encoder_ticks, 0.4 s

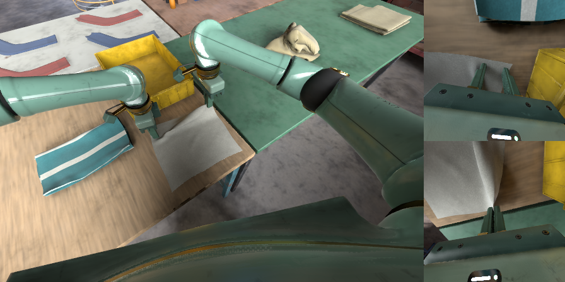R joints 77 17 -68 79 109 -124 -10, 548 -82 863, -2 0 -100, 94 34 -1, 3. L joints 94 28 -104 93 108 -87 11, 505 122 814, 0 0 -100, 99 15 0, 35. Torso joints 271. Base. Camera 158 -13 1288, 48 -10 -87, -20 -98 0
2922,2239,1273,2951,3287,640,1930,3,3115,2367,861,3109,3277,1060,2173,35,271,0,0,2048

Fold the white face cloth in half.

2922,2238,1273,2950,3287,639,1929,5,3110,2367,860,3107,3272,1064,2171,29,271,0,0,2048
